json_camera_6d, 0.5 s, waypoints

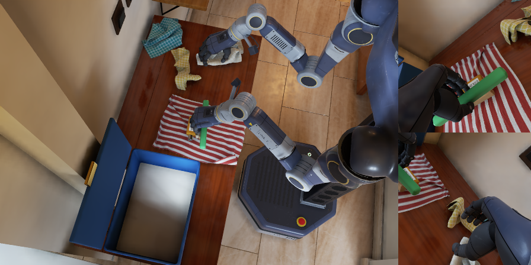R 57 -266 1307, -11 39 91, -97 15 -18, 51, tips 15 14 124, 21 80 125, 4 80 125, -13 81 122, -28 83 109. L 19 -35 1268, -2 37 93, 99 16 -4, 17, tips 16 -30 124, 21 -63 126, 4 -62 125, -12 -60 122, -28 -60 109. Base. Camera 1233, 2 -37 -93
{"right": {"position": [0.057, -0.266, 1.307], "rotation": [0.203, 0.909, -0.363, -0.973, 0.147, -0.176], "gripper": 0.051, "thumb": [0.015, 0.014, 0.124], "index": [0.021, 0.080, 0.125], "middle": [0.004, 0.080, 0.125], "ring": [-0.013, 0.081, 0.122], "little": [-0.028, 0.083, 0.109]}, "left": {"position": [0.019, -0.035, 1.268], "rotation": [0.163, -0.915, 0.370, 0.986, 0.159, -0.043], "gripper": 0.017, "thumb": [0.016, -0.030, 0.124], "index": [0.021, -0.063, 0.126], "middle": [0.004, -0.062, 0.125], "ring": [-0.012, -0.060, 0.122], "little": [-0.028, -0.060, 0.109]}, "base": [0.000, 0.000, 0.000]}

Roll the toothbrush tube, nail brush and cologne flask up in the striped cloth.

{"right": {"position": [0.057, -0.266, 1.307], "rotation": [0.203, 0.909, -0.363, -0.973, 0.147, -0.176], "gripper": 0.052, "thumb": [0.015, 0.014, 0.124], "index": [0.021, 0.080, 0.125], "middle": [0.004, 0.080, 0.125], "ring": [-0.013, 0.081, 0.122], "little": [-0.027, 0.083, 0.109]}, "left": {"position": [-0.019, -0.037, 1.277], "rotation": [0.204, -0.907, 0.369, 0.979, 0.196, -0.061], "gripper": 0.002, "thumb": [0.015, -0.045, 0.120], "index": [0.020, -0.054, 0.123], "middle": [0.004, -0.059, 0.124], "ring": [-0.013, -0.059, 0.121], "little": [-0.028, -0.060, 0.109]}, "base": [0.000, 0.000, 0.000]}
